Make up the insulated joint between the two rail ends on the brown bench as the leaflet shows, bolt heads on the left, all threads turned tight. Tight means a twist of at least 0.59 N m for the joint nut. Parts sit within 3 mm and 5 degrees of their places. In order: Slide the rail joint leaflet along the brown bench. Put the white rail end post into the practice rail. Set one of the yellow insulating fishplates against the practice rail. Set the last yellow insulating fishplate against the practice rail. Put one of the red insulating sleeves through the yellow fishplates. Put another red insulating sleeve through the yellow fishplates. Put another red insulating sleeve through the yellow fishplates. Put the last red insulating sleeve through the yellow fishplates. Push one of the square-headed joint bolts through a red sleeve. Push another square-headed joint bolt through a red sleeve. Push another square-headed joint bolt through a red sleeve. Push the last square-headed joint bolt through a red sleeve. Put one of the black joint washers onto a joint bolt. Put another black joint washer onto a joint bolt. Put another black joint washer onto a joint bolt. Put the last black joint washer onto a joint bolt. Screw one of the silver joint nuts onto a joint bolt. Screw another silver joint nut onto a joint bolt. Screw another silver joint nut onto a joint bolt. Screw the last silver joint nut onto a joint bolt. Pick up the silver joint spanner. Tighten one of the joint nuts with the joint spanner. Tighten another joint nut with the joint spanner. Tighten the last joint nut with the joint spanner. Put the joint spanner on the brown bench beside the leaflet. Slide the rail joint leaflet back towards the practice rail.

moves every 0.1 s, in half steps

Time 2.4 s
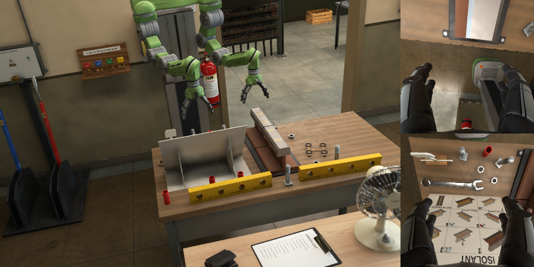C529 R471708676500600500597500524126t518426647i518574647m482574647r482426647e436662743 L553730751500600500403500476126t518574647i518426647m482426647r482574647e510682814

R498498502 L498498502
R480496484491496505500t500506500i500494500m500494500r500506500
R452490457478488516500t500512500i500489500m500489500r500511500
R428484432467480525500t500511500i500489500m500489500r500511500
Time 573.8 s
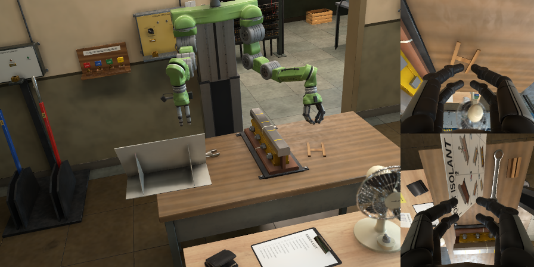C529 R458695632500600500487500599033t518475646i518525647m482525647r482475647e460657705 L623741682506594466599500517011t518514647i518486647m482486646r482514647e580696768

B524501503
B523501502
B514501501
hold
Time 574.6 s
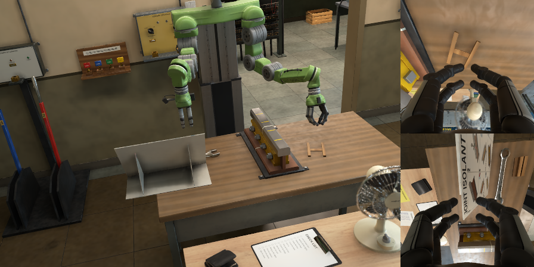C529 R461694625501600499487501599033t518475646i518525647m482525647r482475647e462657697 L625740676506594466598500518011t518514647i518486647m482486646r482514647e582696761

hold
hold
hold
hold
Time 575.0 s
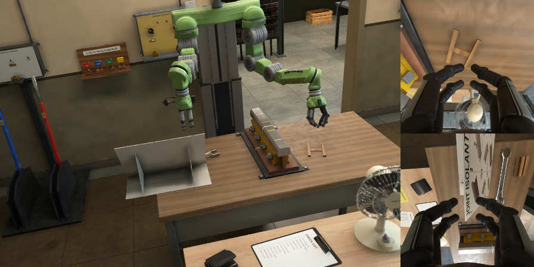C529 R461696622500600501487499599033t518475646i518525647m482525647r482475647e462657696 L625742673506594467598500517011t518514647i518486647m482486646r482514647e582696761

hold
R496508504
R495520493
R497528492
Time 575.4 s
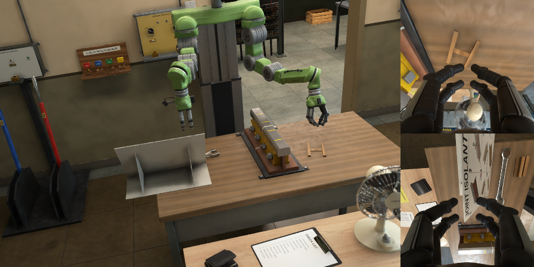C529 R461696623501600500487500599033t518475646i518525647m482525647r482475647e462658696 L625741675506594466598500517011t518514647i518486647m482486646r482514647e582696761

R498528498
R500518504
R499504508
hold
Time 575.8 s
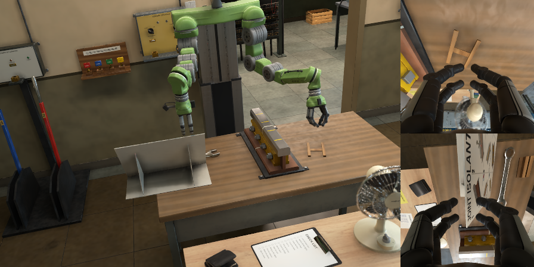C529 R460701621500600500487500599033t518475646i518525647m482525647r482475647e462661696 L625741674506594466598500517011t518514647i518486647m482486646r482514647e582696761

hold
hold
hold
hold
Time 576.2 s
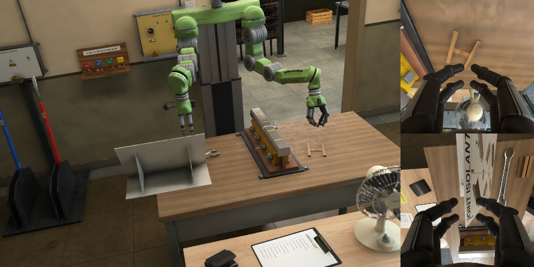C529 R460701622500600500487500599033t518475646i518525647m482525647r482475647e462661696 L625741674506594466598500517011t518514647i518486647m482486646r482514647e582696761

hold
R505516507
R511534509
R511544509
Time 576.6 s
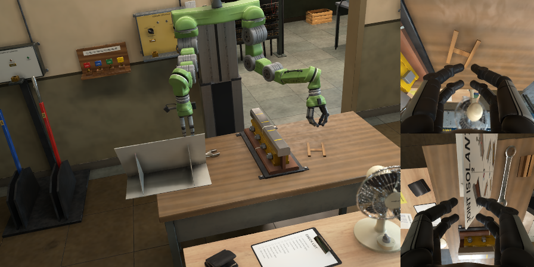C529 R462705622500600500487500599033t518475646i518525647m482525647r482475647e462664696 L625741674506594466598500517011t518514647i518486647m482486646r482514647e582696761

R505536507
R502532504
R500526504
R500516504498500502500
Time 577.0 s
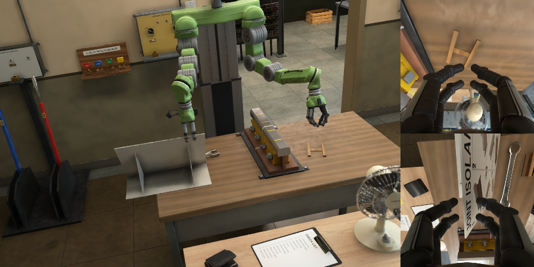C529 R462712622500600500487500599033t518475646i518525647m482525647r482475647e463669697 L625741674506594466598500517011t518514647i518486647m482486646r482514647e582696761

hold
hold
R499496506
hold
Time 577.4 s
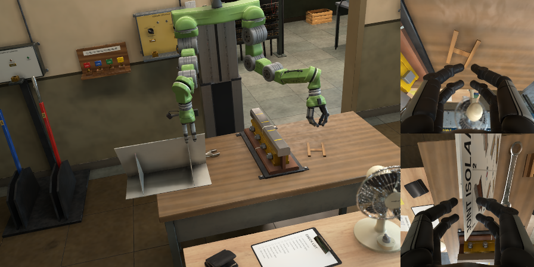C529 R462713622500600499487500599033t518475646i518525647m482525647r482475647e463670697 L625741674506594466598500517011t518514647i518486647m482486646r482514647e582696761

hold
Rt500502500i500497500m500497500r500503500
Rt500504500i500495500m500495500r500505500
Rt500504500i500495500m500495500r500505500
Rt500504500i500495500m500495500r500505500
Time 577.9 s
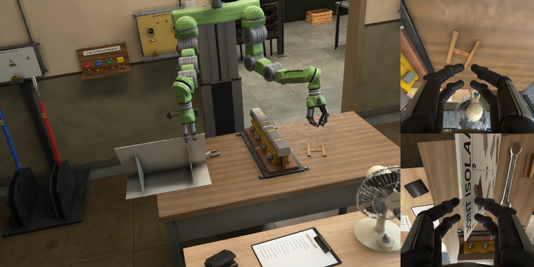C529 R462713622500600499487500599026t518479646i518521647m482521647r482479647e463670698 L625741674506594466598500517011t518514647i518486647m482486646r482514647e582696761

Rt500504500i500495500m500495500r500505500
R500498504t500504500i500495500m500495500r500505500
Rt500504500i500495500m500495500r500505500
Rt500504500i500495500m500495500r500505500
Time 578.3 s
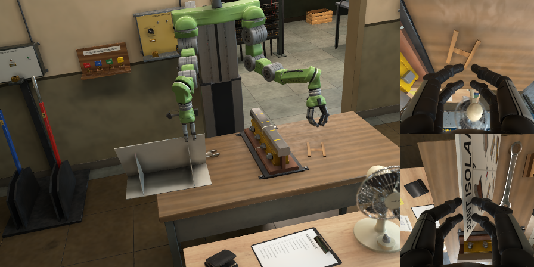C529 R462713622500600500487500599017t518483646i518516647m482516647r482484647e463670697 L625741674506594466598500517011t518514647i518486647m482486646r482514647e582696761

Rt500504500i500495500m500495500r500505500
Rt500504500i500495500m500495500r500505500
Rt500504501i500499500m500495500r500505500
Rt500504501m500494500r500505500
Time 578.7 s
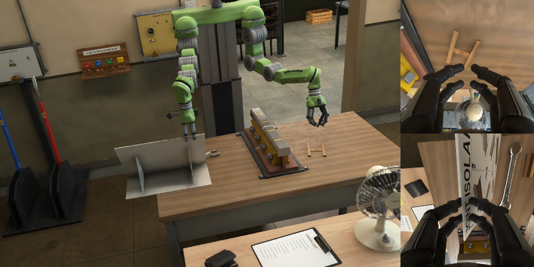C529 R462712622500600499487500599006t518489647i518511647m482510647r482490647e463670697 L625741674506594466598500517011t518514647i518486647m482486646r482514647e582696761

Rt500505500m500499500r500503500
Rt500502499i500498499m500497499r500503499
Rt500505497i500492497m500491496r500508496
Rt500508496i500486495m500485493r500513494
Rt500510495i500485493m500482491r500516492
Ri500486494m500483492
Ri500487494
